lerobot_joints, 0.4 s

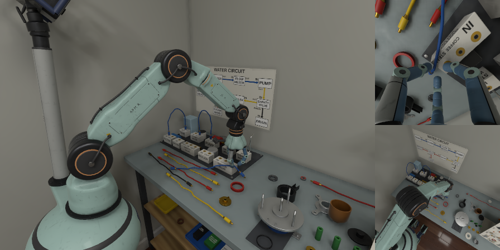R joints 15 39 87 3 46 -26, 527 -150 68, 0 0 -100, 99 15 0, 26, tips 0 -21 147, 18 10 146, -18 10 147. Torso joints 274. Base. Camera -154 -593 590, 62 69 -38, 73 -68 -5
{"j1.pos": 15.3, "j2.pos": 38.7, "j3.pos": 87.3, "j4.pos": 2.7, "j5.pos": 46.4, "j6.pos": -25.9, "grip.pos": 18, "thumb_x.pos": 0.0, "thumb_y.pos": -21.1, "thumb_z.pos": 146.8, "index_x.pos": 18.1, "index_y.pos": 10.3, "index_z.pos": 146.3, "middle_x.pos": -17.8, "middle_y.pos": 10.4, "middle_z.pos": 146.7, "t1.pos": 274.4, "forward.pos": 0.0, "left.pos": 0.0, "turn_left.pos": 0.0}

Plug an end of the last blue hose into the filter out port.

{"j1.pos": 15.5, "j2.pos": 36.9, "j3.pos": 86.1, "j4.pos": 2.3, "j5.pos": 49.5, "j6.pos": -33.2, "grip.pos": 17, "thumb_x.pos": 0.0, "thumb_y.pos": -19.5, "thumb_z.pos": 146.7, "index_x.pos": 17.0, "index_y.pos": 10.1, "index_z.pos": 146.0, "middle_x.pos": -17.8, "middle_y.pos": 10.4, "middle_z.pos": 146.7, "t1.pos": 274.4, "forward.pos": 0.0, "left.pos": -0.3, "turn_left.pos": 0.0}
